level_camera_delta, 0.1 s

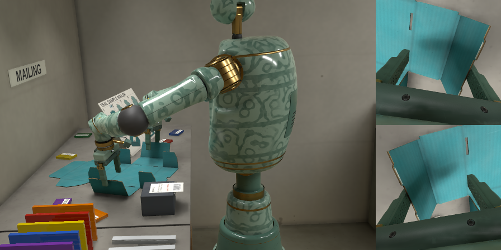R -188 560 1741, -5 99 -12, -32 -14 -94, 90. L -314 560 1388, 6 99 12, -33 13 -93, 91. Base. Camera 634, -1 26 97, 100 5 0

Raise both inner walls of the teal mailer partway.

R500500499499500500499 L500500500500500500499 B500500500
